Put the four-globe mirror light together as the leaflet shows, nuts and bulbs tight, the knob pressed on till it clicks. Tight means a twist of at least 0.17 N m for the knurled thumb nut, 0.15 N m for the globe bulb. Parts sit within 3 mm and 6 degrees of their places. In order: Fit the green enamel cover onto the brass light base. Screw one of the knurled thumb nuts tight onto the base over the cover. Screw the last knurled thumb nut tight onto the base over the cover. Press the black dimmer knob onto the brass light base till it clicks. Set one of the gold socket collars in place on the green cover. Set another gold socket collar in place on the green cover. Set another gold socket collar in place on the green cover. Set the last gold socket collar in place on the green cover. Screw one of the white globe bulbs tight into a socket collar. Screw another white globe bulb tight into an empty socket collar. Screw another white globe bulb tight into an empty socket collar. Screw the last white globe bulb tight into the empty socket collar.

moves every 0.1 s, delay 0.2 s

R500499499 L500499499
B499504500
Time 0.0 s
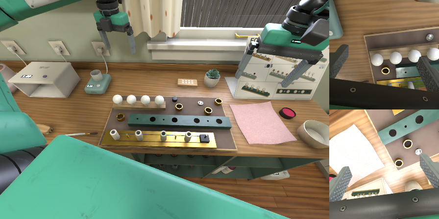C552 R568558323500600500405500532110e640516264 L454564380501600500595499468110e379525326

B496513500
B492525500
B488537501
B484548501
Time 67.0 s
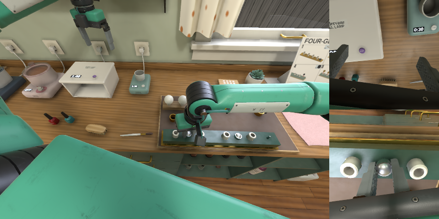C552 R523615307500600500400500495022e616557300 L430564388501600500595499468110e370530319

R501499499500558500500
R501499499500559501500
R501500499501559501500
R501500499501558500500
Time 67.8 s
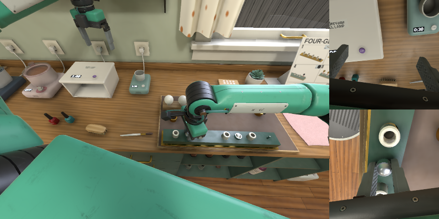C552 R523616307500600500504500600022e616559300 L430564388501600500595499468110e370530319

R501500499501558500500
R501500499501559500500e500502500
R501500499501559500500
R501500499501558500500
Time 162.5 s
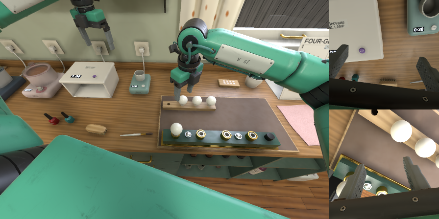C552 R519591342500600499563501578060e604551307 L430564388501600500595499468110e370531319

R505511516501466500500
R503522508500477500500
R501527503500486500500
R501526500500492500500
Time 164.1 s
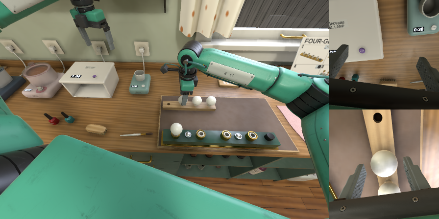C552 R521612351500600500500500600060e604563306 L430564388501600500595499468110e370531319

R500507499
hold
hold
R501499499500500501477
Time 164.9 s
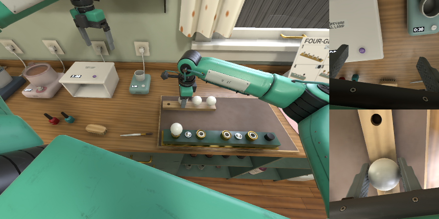C552 R521617351499600500500500600043e604566306 L430564388501600500595499468110e370531319

hold
hold
hold
R500498499
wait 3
R501487498500486500500
R501475498500470499500
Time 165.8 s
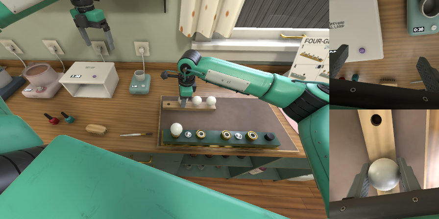C552 R521617351499600500499500600043e604565306 L430564388501600500595499468110e370531319

R501464498501458499500
R501460497500451500500
R503460492500448500500
R504465486500447499500
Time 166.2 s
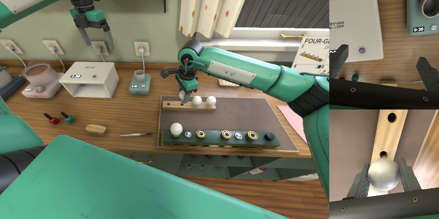C552 R521602351499600500440499580043e604558307 L430564388501600500595499468110e370531319

R507474477500447499500
R510481469500447499500
R513489459500447499500
R515495452499447499500e524489485
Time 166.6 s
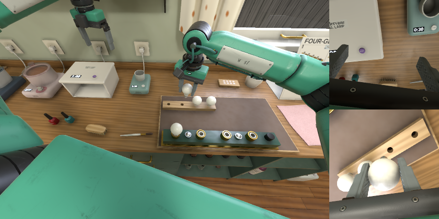C552 R524593343500600501403499526043e609552304 L430564388501600500595499468110e370531319

R516500448499447499500e528490482
R517500447499447499500e527497482
R516502447499448499500e523506484
R515503450499451499500e521509485
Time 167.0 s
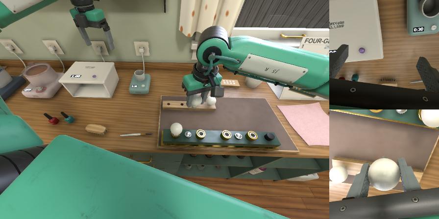C552 R530592323500600501413500451043e620549297 L430564388501600500595499468110e370531319

R512505462499462499500e514509489
R508506475499476500500e509506492
R503504487499488500500e504506497
R501502495e501502499
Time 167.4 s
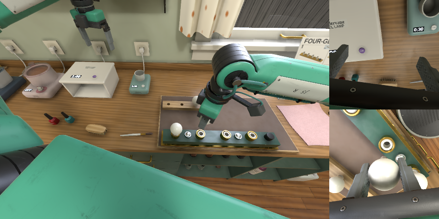C552 R535594307500600501453500412043e626552292 L430564388501600500595499468110e370531319

Re500500500
R501499499
R501500499500499500500
R502506499500494500500
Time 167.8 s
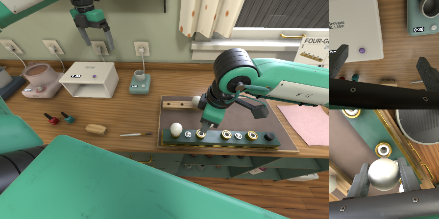C552 R535594306500600500455500411043e627552292 L430564388501600500595499468110e370531319

R502513499500490500500
R501518498500492500500
R501519498
R500516499
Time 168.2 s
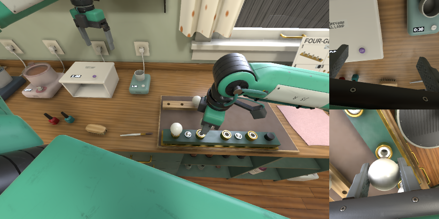C552 R535600306500600500464500407043e627555292 L430564388501600500595499468110e370531319

R501512499
R500510499
R500510499501504500500
R500506499501524500500
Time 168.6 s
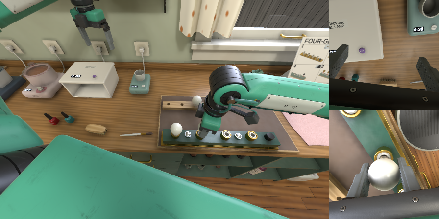C552 R536605306500600500464500407043e627559292 L430564388501600500595499468110e370531319

R501502499500546501500
R500502499500559501500
R500502499500562501500
R500502499500562501500
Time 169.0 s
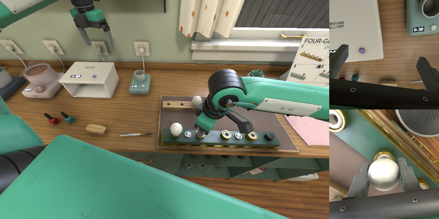C552 R536606307500600500421500439043e627560292 L430564388501600500595499468110e370531319

R500502499500562501500
R500502499500562501500
R500502499501562501500e502499499
R500502499501562501500
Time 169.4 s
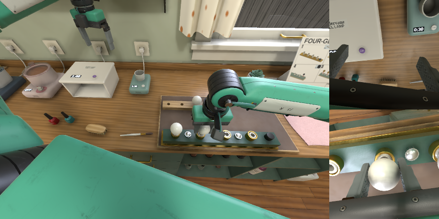C552 R535606307501600500406500533043e627561292 L430564388501600500595499468110e370531319

R501502499501562501500
R501502499501562502500
R501502499501561502500
R501502499502561501500
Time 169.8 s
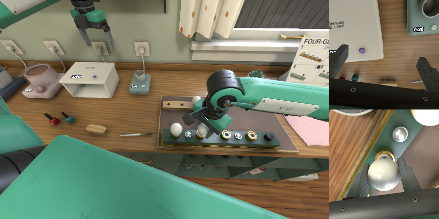C552 R536607306500600499465501594043e627560292 L430565388501600500595499468110e370531319

R501502499502562501500e500499499
R501502499502562501500
R501502499502562500500
R501502499501562500500
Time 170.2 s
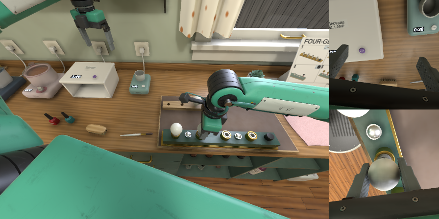C552 R535607307499600499550501587043e628560291 L430564388501600500595499468110e370531319

R501502499501562500500
R501502499501562500500
R501502499501562500500
R501502499500562500500e500499500
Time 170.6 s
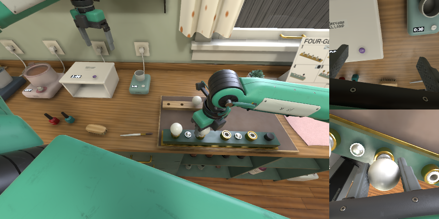C552 R535607307499600500596501527043e628561291 L430564388501600500595499468110e370531319

R501502498500562500500
R501502498500562500500
R501502498500562500500
R501502498500562501500
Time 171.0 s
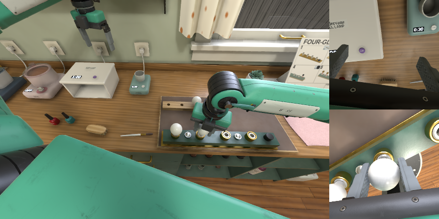C552 R536607307500600501576500434043e628561291 L430565388501600500595499468110e370531319

R501502498500558501500e502500499
R500502499500537501500
R500501499500515500500
hold
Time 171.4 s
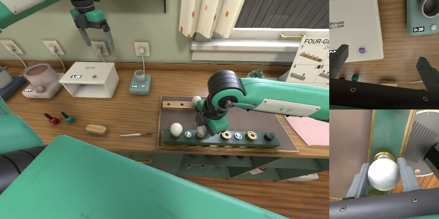C552 R536606307500600500520500402043e628559292 L430563388501600500595499468110e370530319

hold
R501501499500500500512
hold
hold
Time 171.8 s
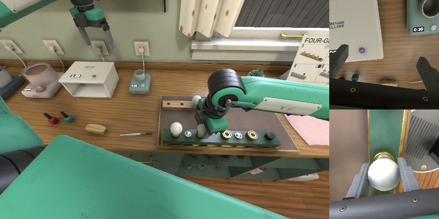C552 R536606307500600500519500402051e627559292 L430563388501600500595499468110e370530319

hold
R500499498501496500500
R500499499501475500500
R500499499500453500500
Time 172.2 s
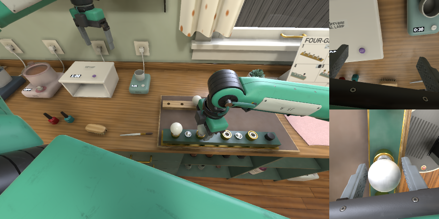C552 R536607306500600500525500403055e627559291 L430563388501600500595499468110e370530319

R501499499500441500500
R501500499500438500500
R501500499500438499500e500499500
R500499499500438499500
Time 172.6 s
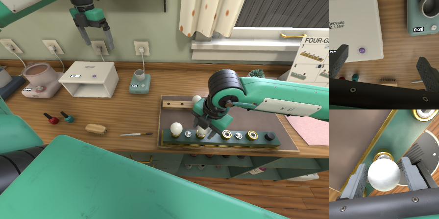C552 R536606307499600500583501444055e628560291 L430564388501600500595499468110e370530319

R500499499500438500500
R500500498500438500500
R500499499500438500500
R500499498500438499500
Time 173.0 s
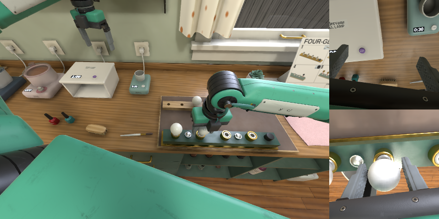C552 R535607307500600500592500540055e627561291 L430565388501600500595499468110e370531319

R500499498500438499500
R500499498500438500500e502498499
R501499499500438500500
R501499499500438500500
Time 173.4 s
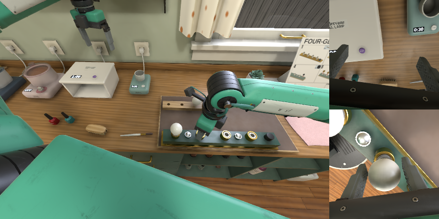C552 R535607306500600500537500593055e627561292 L430564388501600500595499468110e370531319

R501499499500438499500
R501499499500438499500
R500499498500438499500
R500500498500438500500
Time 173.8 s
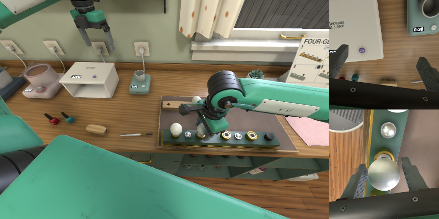C552 R535607307500600501441500581055e627561292 L430565388501600500595499468110e370531319

R501500498500438500500
R501499499500441499500
R501499499500453499500e501497500
R500499499500469500482
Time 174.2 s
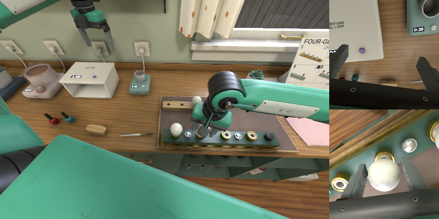C552 R535607306500600501400500509055e627562291 L430565388501600500595499468110e370531319

R501499499500484500500
hold
hold
R501499499500504500500
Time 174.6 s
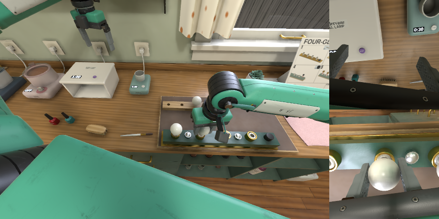C552 R535607306499600500401500488044e628561291 L430565388501600500595499468110e370531319

R501499499500524500500
R500499499500545500500
R500500499500556500500
R500500499500558501500
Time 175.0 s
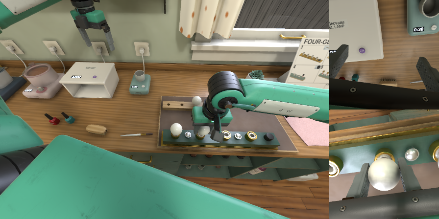C552 R535607306500600500405500530043e627561292 L430565388501600500595499468110e370531319

R501500499500559501500
R501500499501559501500e501498499
R501500499501559501500
R501500499501558501500
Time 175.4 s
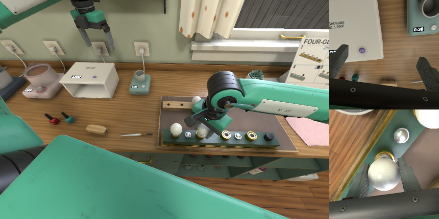C552 R535607306500600500450500586043e627561292 L430565388501600500595499468110e370531319

R501500499501558501500
R501500499501559501500
R501500499501559500500
R501500499501559500500e500499500
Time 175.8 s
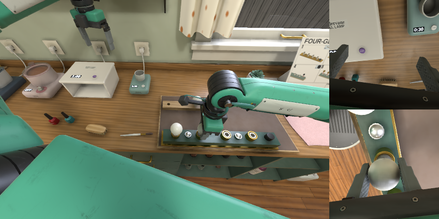C552 R535607306500600500531501595043e628561291 L430564388501600500595499468110e370531319

R501500499501558500500
R501500499501558500500
R501500499501559500500
R501500499501559500500e501498500
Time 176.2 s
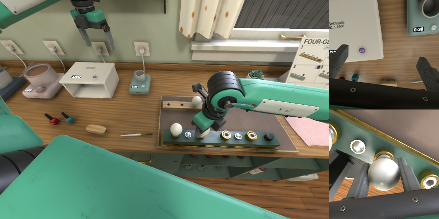C552 R535608307499600500591501540043e628561291 L430565388501600500595499468110e370531319

R501500499500559500500
R501500498500558500500
R501500498500558500500
R501500498500559501500
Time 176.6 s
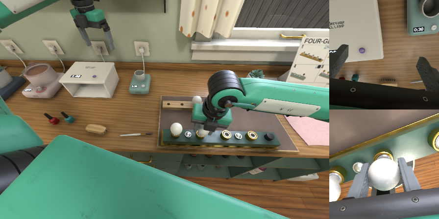C552 R536607307500600500586500449043e628560291 L430564388501600500595499468110e370531319

R501500498501559501500
R501500498501555500500
R501500498501535501500
R500500499500514501500
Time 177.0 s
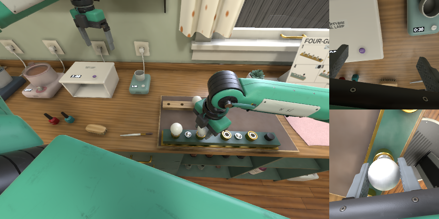C552 R536607306500600500531500405043e627561291 L430564388501600500595499468110e370531319

hold
hold
R501500499501500500512
hold
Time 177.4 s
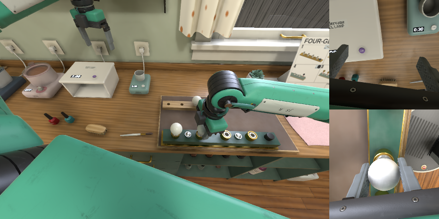C552 R535607307500600500519500402043e627561292 L430564388501600500595499468110e370531319

hold
R500499498
R500499498500495500500
R500499499500475500500e500497500
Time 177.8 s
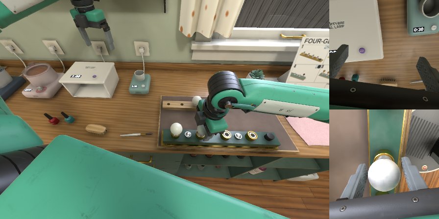C552 R536607306500600500519500402055e627561291 L430564388501600500595499468110e370531319

R501499499500453500500
R501499499500441500500
R501499499500438499500
R500499499500438499500
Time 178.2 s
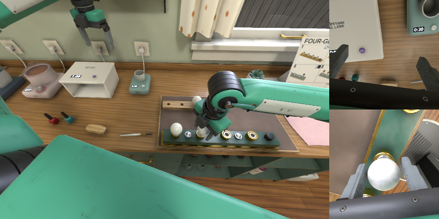C552 R536607306500600500568500427055e628560291 L430564388501600500595499468110e370531319

R500499499500438500500
R500500499500438500500
R500500499500438500500e500498500
R500499499500438499500
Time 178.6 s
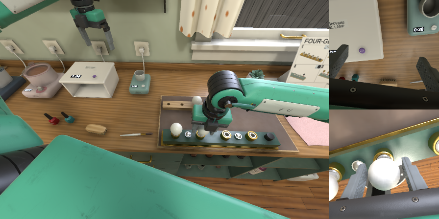C552 R535607307500600500598500519055e627561291 L430564388501600500595499468110e370531319

R500499499500438499500
R501499499500438500500
R501499498500438500500
R501499498500438500500
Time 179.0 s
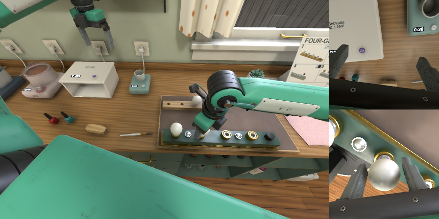C552 R535607307500600500557500582055e627560292 L430564388501600500595499468110e370530319

R500500498500438500500e499499500
R500500499500438500500
R500499499500438499500
R501499499500438499500
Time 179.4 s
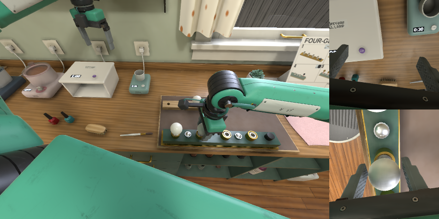C552 R535607306500600500471500596055e627560291 L430564388501600500595499468110e370530319

R501499498500438499500
R501500498500438500500e500499499
R501500498500441500500
R501499499500453500500
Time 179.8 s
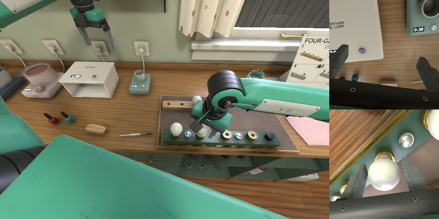C552 R535607306500600501407500538055e627560291 L430564388501600500595499468110e370530319

R501499499500468499482
R500499499500484499500
hold
hold
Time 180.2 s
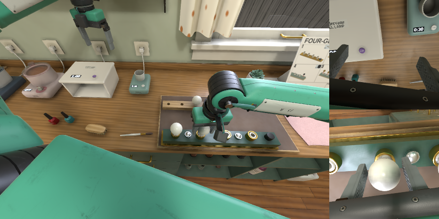C552 R535607306500600501401500488055e627560292 L430564388501600500595499468110e370530319

hold
hold
R500500499500504501500
R500500499500523501500
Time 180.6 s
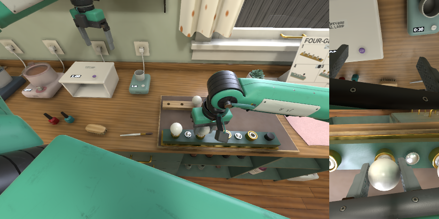C552 R535607306500600501401500488043e627560292 L430564388501600500595499468110e370530319

R500500499500545501500
R500500499500556501500
R500500499501558501500
R500500499501558501500
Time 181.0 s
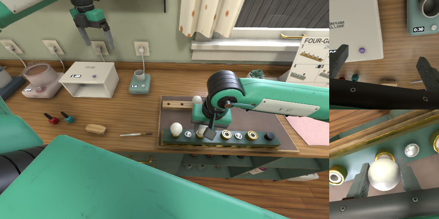C552 R535607306501600500413501549043e627560292 L430564388501600500595499468110e370531319

R500500499501559501500e502499499
R501500499501559501500
R501500499501559501500
R501500499502558501500
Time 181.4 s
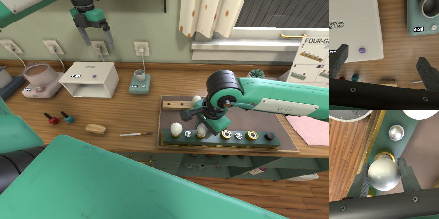C552 R535607306501600499469501595043e627560292 L430564388501600500595499468110e370530319

R501500499502558501500
R501500499502559501500
R501500499502559500500
R501500499501558500500
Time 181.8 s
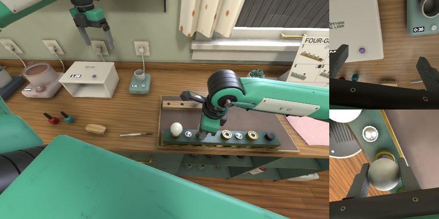C552 R535607306499600499550501587043e628561291 L430564388501600500595499468110e370530319

R501500499501558500500
R501500498501559500500e499498500
R501500498501559500500
R501500498500559500500
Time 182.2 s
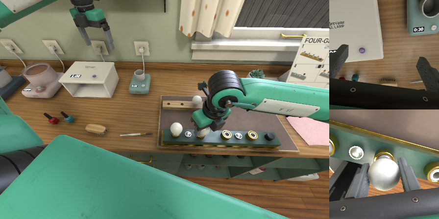C552 R535608306499600500600501510043e628562291 L430564388501600500595499468110e370531319

R501500498500558500500
R501500498500558500500e501500500
R501500498500559500500
R501500498500559501500
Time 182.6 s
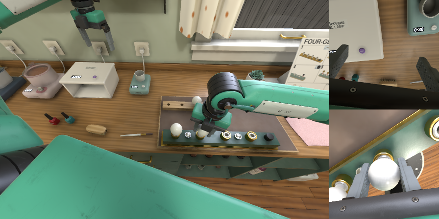C552 R536608306500600500580500441043e628562291 L430565388501600500595499468110e370531319

R500500498500555501500
R500500498500535500500
R500500498500514500500
hold
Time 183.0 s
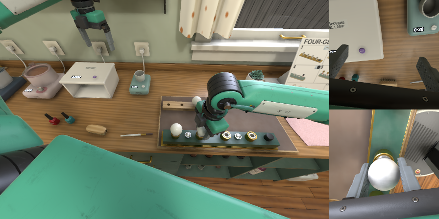C552 R535608306500600500521500402043e627562291 L430565388501600500595499468110e370531319

hold
R500500498500499500512
hold
hold
